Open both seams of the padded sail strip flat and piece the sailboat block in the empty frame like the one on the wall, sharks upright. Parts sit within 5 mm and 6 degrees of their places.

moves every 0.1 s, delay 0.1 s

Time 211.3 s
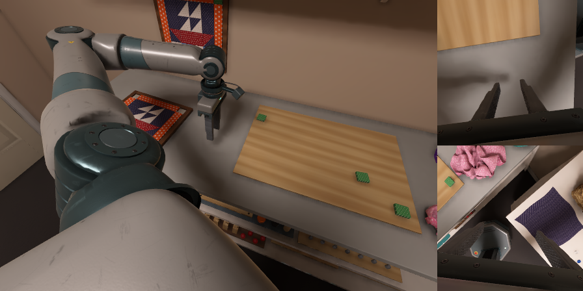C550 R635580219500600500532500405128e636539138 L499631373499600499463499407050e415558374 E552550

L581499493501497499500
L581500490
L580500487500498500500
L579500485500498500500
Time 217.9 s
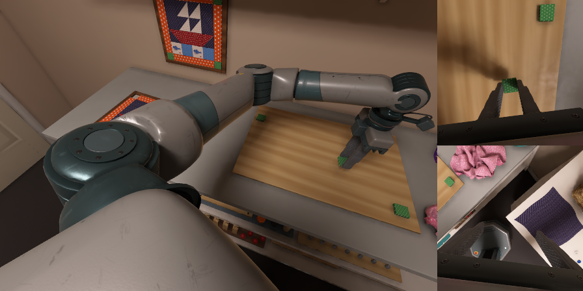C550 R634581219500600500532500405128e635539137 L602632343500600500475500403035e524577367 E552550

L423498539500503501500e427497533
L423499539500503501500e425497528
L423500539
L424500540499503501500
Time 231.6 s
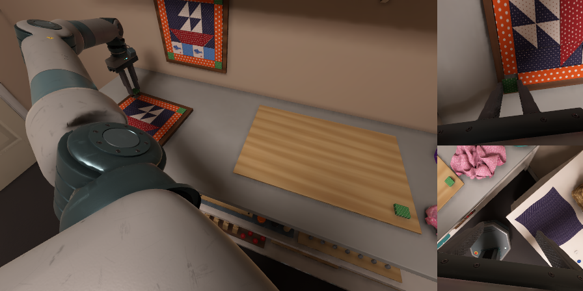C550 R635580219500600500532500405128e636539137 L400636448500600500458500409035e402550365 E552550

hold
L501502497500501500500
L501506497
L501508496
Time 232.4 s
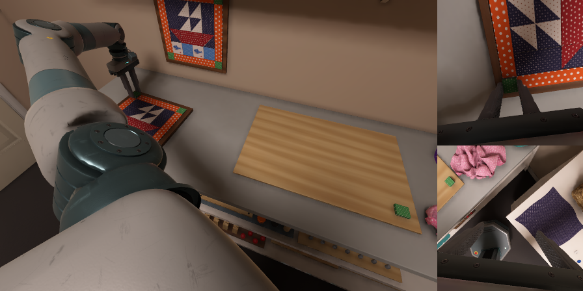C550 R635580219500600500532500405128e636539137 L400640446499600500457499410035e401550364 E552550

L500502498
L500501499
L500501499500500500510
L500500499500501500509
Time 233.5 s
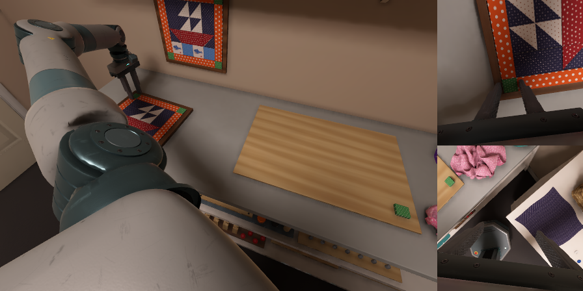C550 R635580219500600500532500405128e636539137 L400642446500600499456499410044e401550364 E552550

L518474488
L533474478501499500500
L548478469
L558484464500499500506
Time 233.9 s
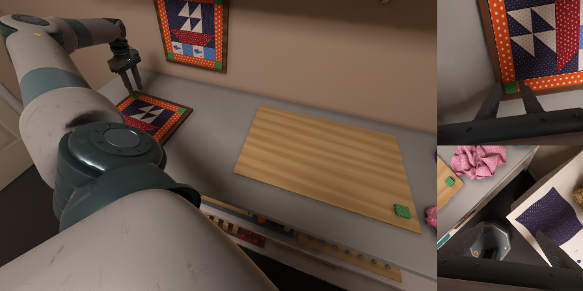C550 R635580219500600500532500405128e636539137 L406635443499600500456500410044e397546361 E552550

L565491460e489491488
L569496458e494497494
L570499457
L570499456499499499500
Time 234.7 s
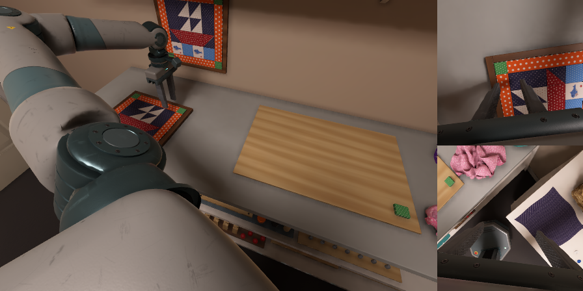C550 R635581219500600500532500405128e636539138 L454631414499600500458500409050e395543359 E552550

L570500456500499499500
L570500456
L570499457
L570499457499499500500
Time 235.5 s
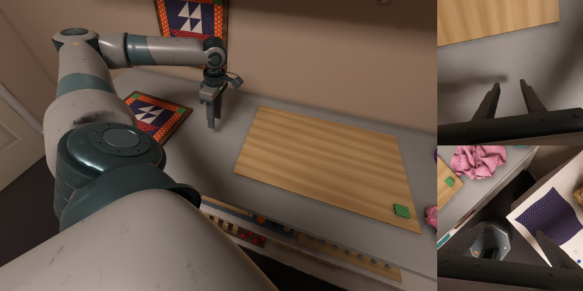C550 R635581219500600500532500405128e635539137 L503632384499600500459500409050e422562377 E552550

L569499457500499499500
L570499457
L569500457
L570499457
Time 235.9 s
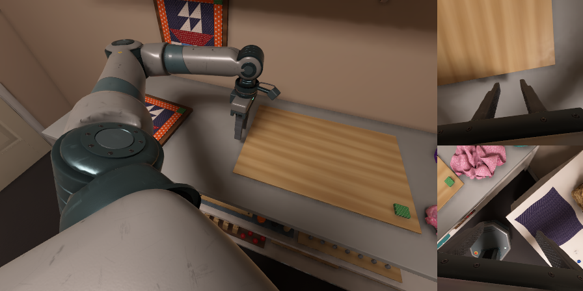C550 R635580219500600500532500405128e635539137 L527631370499600500460500408050e447571384 E552550

L569499457
L570499457
L569500457500499500500
L569500458e584510487
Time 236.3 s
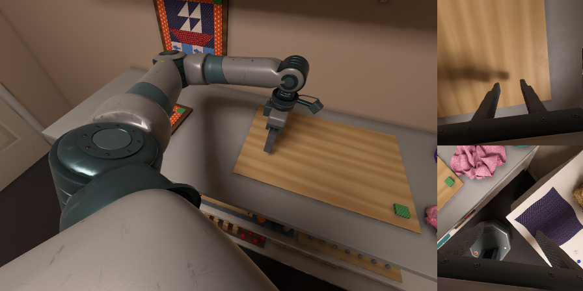C550 R635580219500600500532500405128e635539137 L548631357499600500460500408050e469576385 E552550

L569499457e581497485
L569499457e579490481
L569499458500499499500e576492476
L569499458e573497470
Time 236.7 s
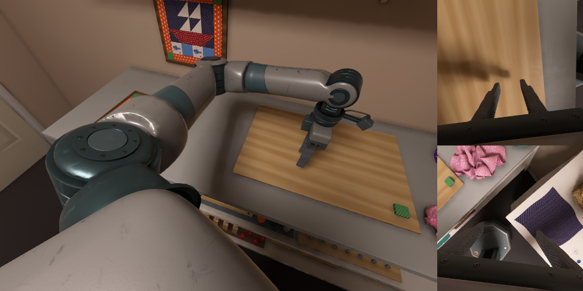C550 R635581218500600500532500405128e635539137 L575632340498600500461499408050e505576378 E552550

L568499458
L568500458
L569500458
L569500459
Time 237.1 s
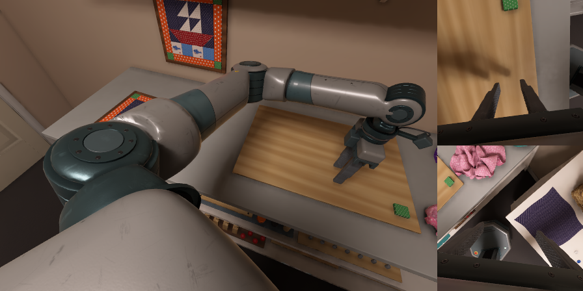C550 R635581218500600500532500405128e635539137 L596632327498600500462499408050e524576368 E552550

L568499459500499499500
L565499461
L558500465
L549502470
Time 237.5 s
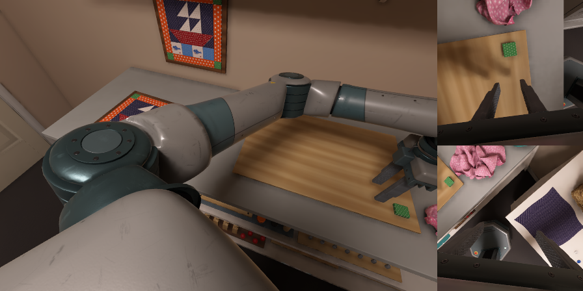C550 R635581219500600500532500405128e634539138 L620632313498600500463499407050e545574350 E552550

L536504478500499498500
L524506487
L512506495
L504506498
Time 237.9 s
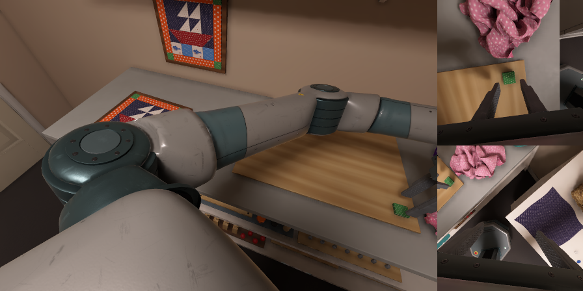C550 R634581219500600500532500405128e634538138 L635634304498600500463499407050e557572334 E552550

L500504500
L498503500
hold
hold
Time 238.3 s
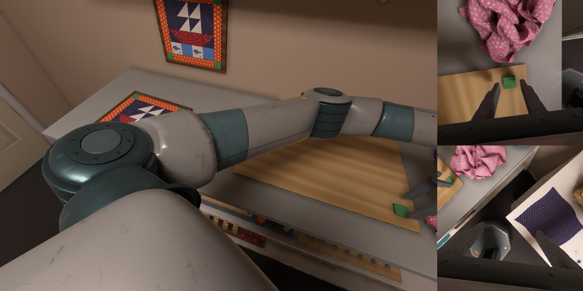C550 R634581219500600500532500405128e635539138 L636635303499600500464499407050e557573334 E552550

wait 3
L498499501
L497499502
Le501497500
hold
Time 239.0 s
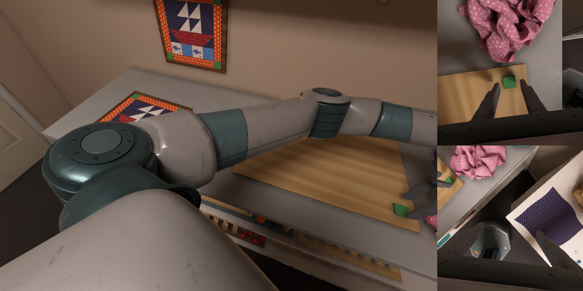C550 R634581219500600500532500405128e634539138 L636636304499600500464499407050e557573335 E552550

hold
hold
L500506500
L500512499
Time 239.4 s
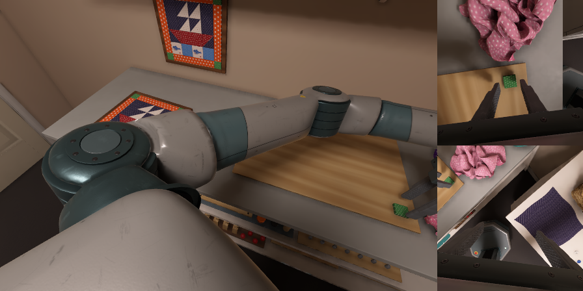C550 R634581219500600500532500405128e634539138 L636636304499600500464500407050e557573335 E552550

L499516499500501500500
L499514500
L499510500
L499506500
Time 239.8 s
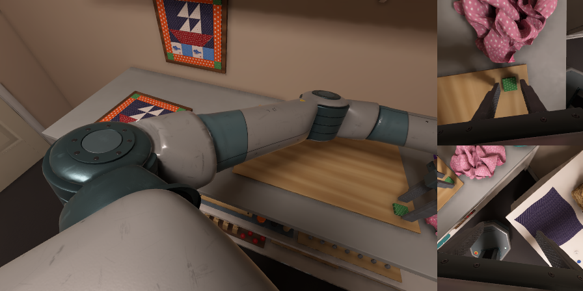C550 R634581219500600500532500405128e634539138 L636641304499600500463499407050e557576334 E552550

L498503500
hold
L498500501
L499500500
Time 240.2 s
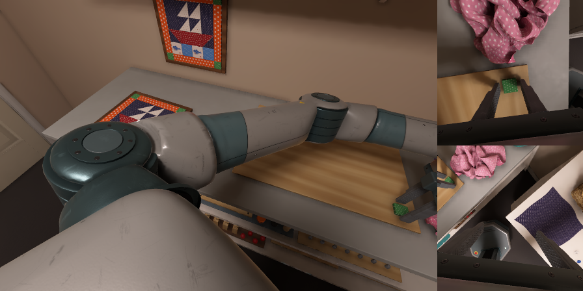C550 R634581219500600500532500405128e634539138 L636642304499600500463500407050e556576334 E552550

L499500500500500500480
hold
hold
hold
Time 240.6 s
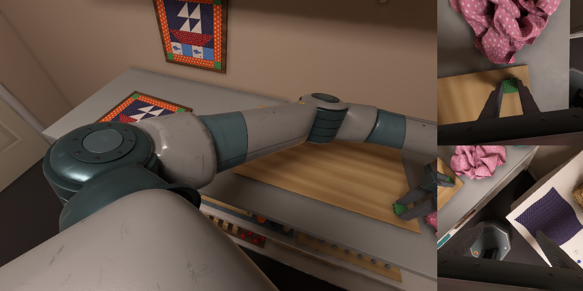C550 R634581219500600500532500405128e634539138 L636643304499600500463499407035e557577333 E552550

hold
L498499500500500499492
hold
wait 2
L498490501
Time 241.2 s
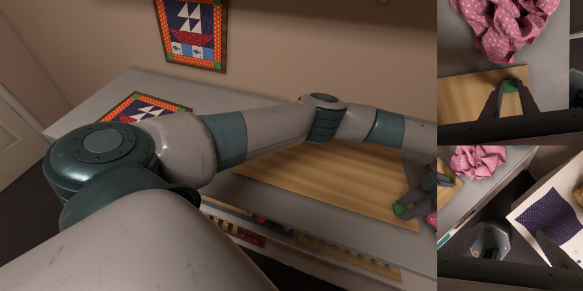C550 R634581219500600500532500405128e634539138 L636643304500600500463500407035e556577334 E552550

L494481503
L480474512
L463474522
L445479532e462497552
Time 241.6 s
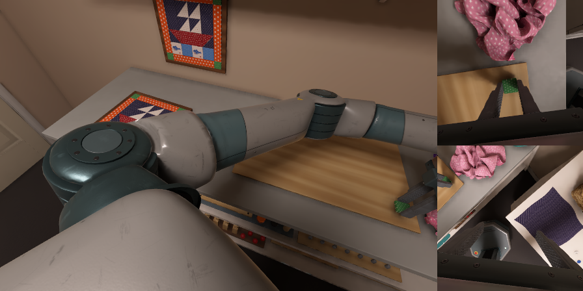C550 R634581219500600500532500405128e634539138 L633637306500600500463500407035e552575341 E552550

L433485538
L426492540
L424496540
L423498539500501502500
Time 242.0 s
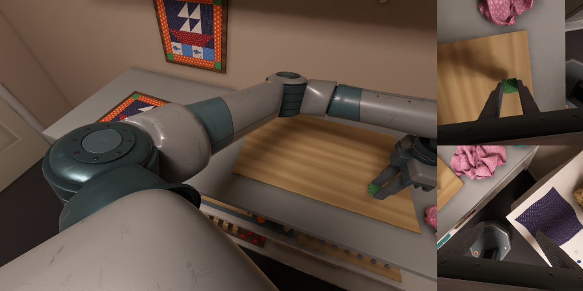C550 R634581219500600500532500405128e635539137 L611632318501600500463501407035e533576361 E552550

L423499538
L423499538
L422499537e426499537
L421499536e423495533
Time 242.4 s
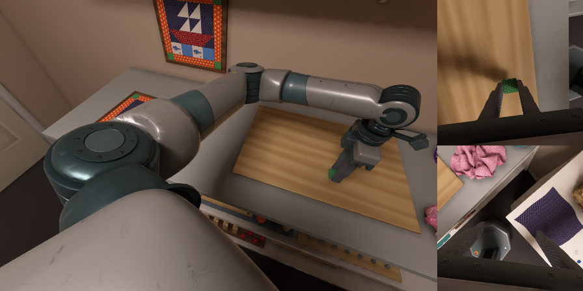C550 R635581219500600500532500405128e635539137 L585632332500600501462501408035e509577376 E552550

L421499535499501501500e420494528
L421499534
L420499532
L420499531
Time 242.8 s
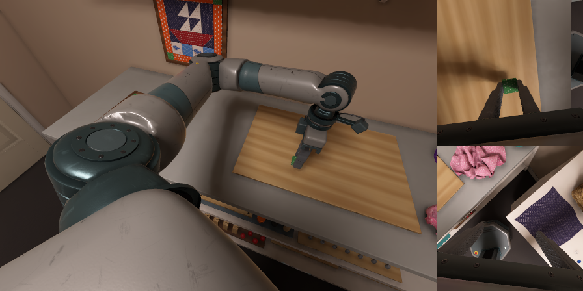C550 R635581218500600500532500405128e635539137 L559631344500600500461500408035e480575384 E552550

L420499530
L421499529500501501500
L422499528
L423499526
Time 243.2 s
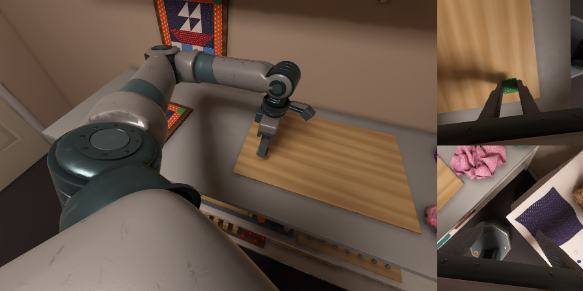C550 R635580219500600500532500405128e635539137 L532631354500600500461500408035e449569385 E552550

L424499525
L424499523
L424499522
L423498521500501500500
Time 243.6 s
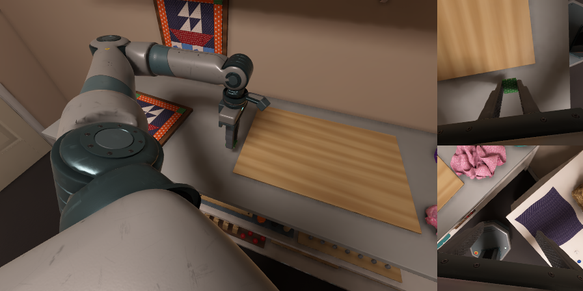C550 R635580219500600500532500405128e635539137 L505631363500600500460500408035e418559375 E552550

L423498521
L421498520e435458449
L420499519e440461445
L419499519
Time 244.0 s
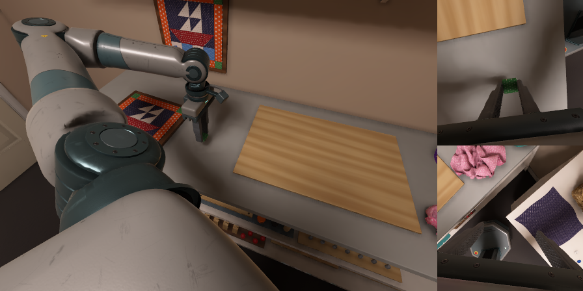C550 R635580219500600500532500405128e636539138 L482631370500600500459500409035e399548363 E552550

L418499518
L417498517501501501500
L417498515e468472446
L417498514e473476448
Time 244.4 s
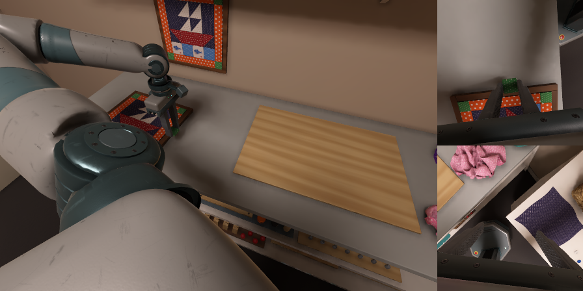C550 R635581219500600500532500405128e636539138 L454631377500600500459500409035e382535343 E552550

L417498513500501500500e478483453
L417498512e481487456
L417498512e484491461
L417499511e487495466
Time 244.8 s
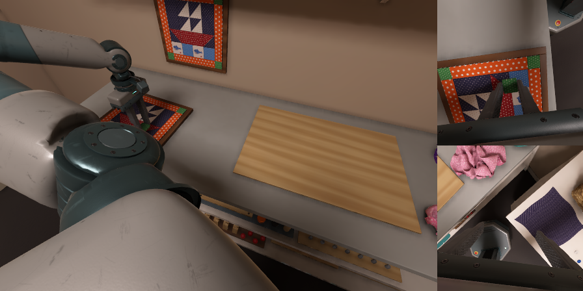C550 R635581219500600500532500405128e636539138 L425631382500600499458499409035e373528325 E552550

L416499509e489499471
L417499508501501501500e490503475
L419499507e492506481
L428502505e494507487
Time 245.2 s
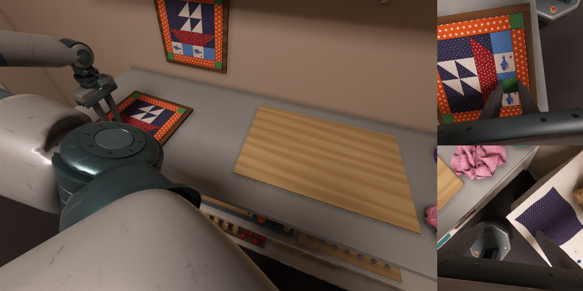C550 R635581219500600500532500405128e636539138 L397631386500600500458500409035e369527314 E552550

L438505503e495511492
L456509502
L471511501500501501500
L486510500
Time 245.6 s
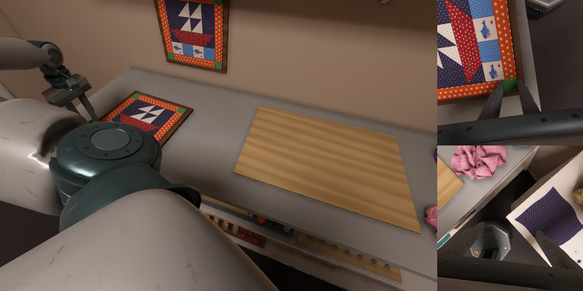C550 R636581219500600500532500405128e636539138 L374633388500600500457500410035e367531310 E552550

L494507500
L499504499
L500502499
hold
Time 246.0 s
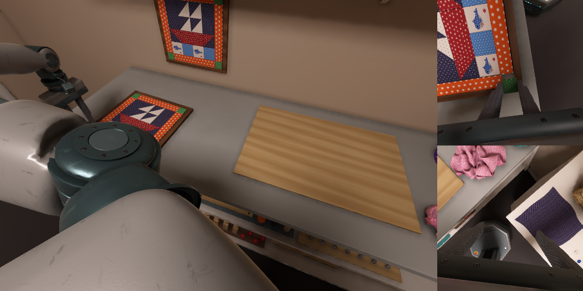C550 R636581219500600500532500405128e636539138 L371636388499600500457500410035e367533311 E552550

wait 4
L500499498
L501499498
hold
hold
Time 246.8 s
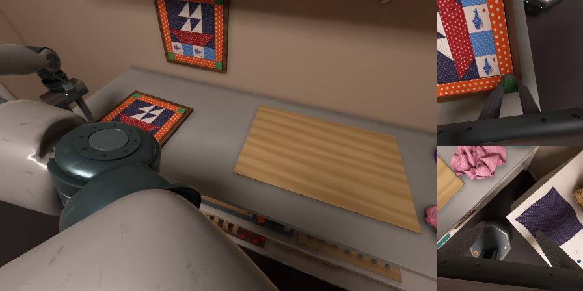C550 R636581219500600500532500405128e636539138 L371636388499600500457500410035e367533311 E552550

hold
L500503499
L501508498
L502510499
